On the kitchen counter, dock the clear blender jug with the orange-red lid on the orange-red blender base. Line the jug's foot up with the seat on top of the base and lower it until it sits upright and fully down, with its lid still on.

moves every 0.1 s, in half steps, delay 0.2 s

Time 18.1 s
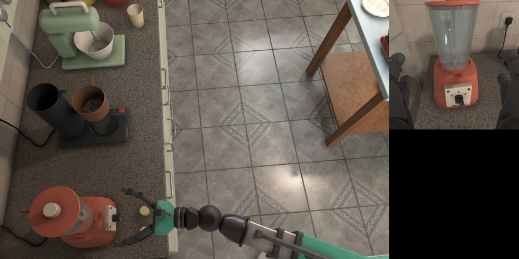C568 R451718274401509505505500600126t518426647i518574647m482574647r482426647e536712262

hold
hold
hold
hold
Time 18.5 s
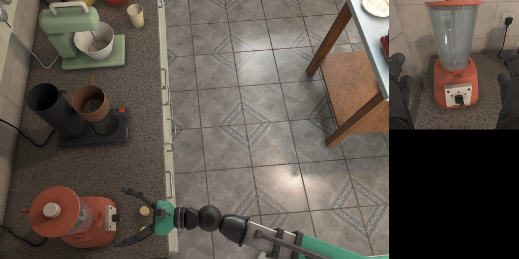C568 R451718274401509505505500600126t518426647i518574647m482574647r482426647e536712262

hold
hold
hold
hold
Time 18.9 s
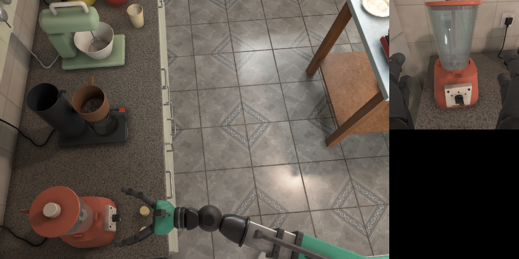C568 R451718274401509505505500600126t518426647i518574647m482574647r482426647e536712262

done
